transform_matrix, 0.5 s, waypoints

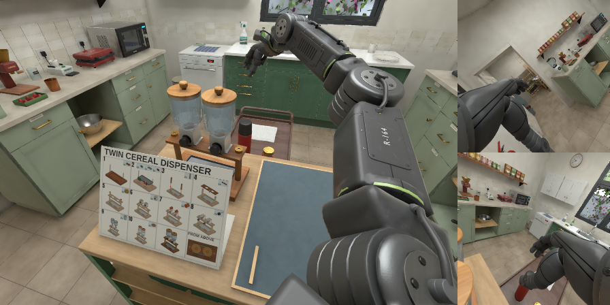R 603 -621 424, 36 21 -91, 81 -56 19, 44, tips 13 11 104, 20 68 105, 5 67 106, -8 33 55, -18 32 50. L 574 328 452, 50 9 -86, -85 -15 -51, 81, tips 13 26 94, 17 -104 94, 3 -105 96, -10 -105 93, -25 -101 75. Base. Head -44 39. Camera 115 -60 652, 56 -54 -63, -69 -72 0
right matrix: 0.472 0.806 0.357 0.603 0.802 -0.561 0.206 -0.621 0.366 0.189 -0.911 0.424; gripper: 0.044; thumb: 0.013 0.011 0.104; index: 0.020 0.068 0.105; middle: 0.005 0.067 0.106; ring: -0.008 0.033 0.055; little: -0.018 0.032 0.050
left matrix: 0.172 -0.850 0.497 0.574 -0.985 -0.146 0.090 0.328 -0.004 -0.505 -0.863 0.452; gripper: 0.081; thumb: 0.013 0.026 0.094; index: 0.017 -0.104 0.094; middle: 0.003 -0.105 0.096; ring: -0.010 -0.105 0.093; little: -0.025 -0.101 0.075
base: 0.000 0.000 0.000
head: -0.762 0.673

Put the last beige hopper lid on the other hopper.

right matrix: 0.459 0.813 0.358 0.595 0.816 -0.545 0.193 -0.637 0.352 0.203 -0.914 0.423; thumb: 0.013 0.011 0.105; little: -0.018 0.033 0.050
left matrix: 0.172 -0.851 0.497 0.575 -0.985 -0.147 0.090 0.328 -0.004 -0.505 -0.863 0.451; middle: 0.003 -0.105 0.095; little: -0.025 -0.100 0.075
